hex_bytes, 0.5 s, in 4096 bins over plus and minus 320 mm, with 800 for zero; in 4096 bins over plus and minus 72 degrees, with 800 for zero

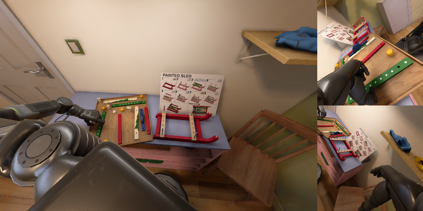R 600 248 91, 0 100 0, -35 0 94, 96, tips 15 -12 123, 21 106 124, 4 106 125, -13 107 122, -28 104 102. L -404 615 365, 0 100 0, -99 0 -10, 21, tips 16 -20 106, 17 -69 107, 7 -44 74, -10 -40 65, -21 -39 59. Base. Head 34 49. Camera 658, 0 75 66, 100 0 0

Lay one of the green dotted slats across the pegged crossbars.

8008008008008008000008008008008008008008008008008008008008008008008017FE83B800800800CAC8008008008007F58067F9800801801801806801804807800800800800800
